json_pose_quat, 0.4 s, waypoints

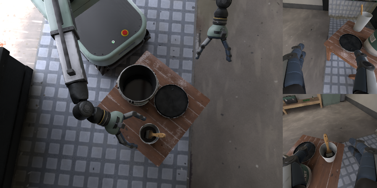R 768 -306 712, 73 43 -53, 50 -87 -1, 98, tips 0 -58 146, 12 57 147, -12 57 147. L 726 188 644, 60 -56 -57, -69 -73 0, 126, tips 0 75 145, 12 -74 147, -12 -74 147. Camera 799 -328 1660, -15 14 -98, 64 77 1
{"right": {"position": [0.768, -0.306, 0.712], "rotation": [0.130, -0.846, -0.224, -0.465], "gripper": 0.098, "thumb": [0.000, -0.058, 0.146], "index": [0.012, 0.057, 0.147], "middle": [-0.012, 0.057, 0.147]}, "left": {"position": [0.726, 0.188, 0.644], "rotation": [0.171, 0.823, -0.329, 0.430], "gripper": 0.126, "thumb": [0.000, 0.075, 0.145], "index": [0.012, -0.074, 0.147], "middle": [-0.012, -0.074, 0.147]}}

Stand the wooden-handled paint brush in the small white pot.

{"right": {"position": [0.748, -0.324, 0.739], "rotation": [0.099, -0.868, -0.180, -0.453], "gripper": 0.099}, "left": {"position": [0.727, 0.189, 0.644], "rotation": [0.173, 0.823, -0.327, 0.432], "thumb": [0.000, 0.075, 0.146], "middle": [-0.012, -0.073, 0.147]}}
